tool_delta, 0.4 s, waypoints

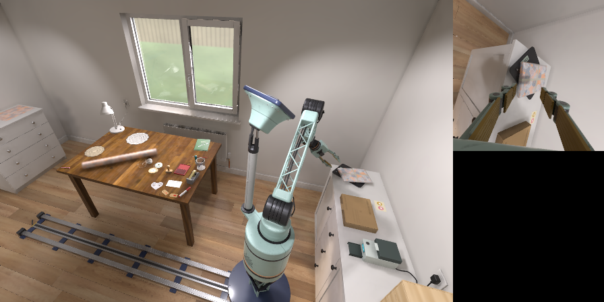R 920 1224 1484, 76 65 -8, 64 -76 -7, 70. Base. Camera 1438, 0 60 80, 100 0 0

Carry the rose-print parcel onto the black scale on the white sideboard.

done
